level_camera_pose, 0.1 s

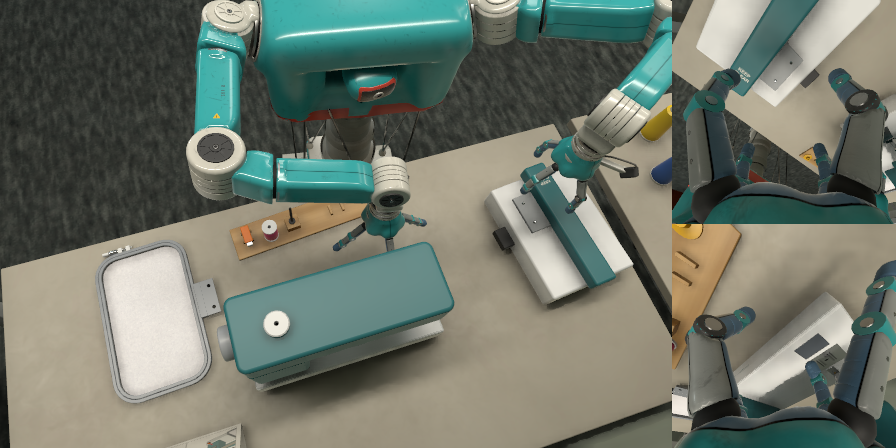R 115 948 352, 3 99 -10, 29 -10 -95, 80, tips 0 -47 123, 96 0 109, 0 47 123, -95 0 110. L 450 835 434, -1 100 1, 33 1 -94, 114, tips 0 64 124, 63 0 124, 0 -63 124, -63 0 124. Base. Camera 1066, 2 93 37, 100 -2 0
R529737338503599490529490405080t500500500i500500500m500500500r500500500 L613709358499600501533501406114t500500500i500500500m500500500r500500500 B500500500

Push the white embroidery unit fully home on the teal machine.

Ri499500500m500501500r499500499 L621714356500600500561500421115i501500500m500499500r499500500
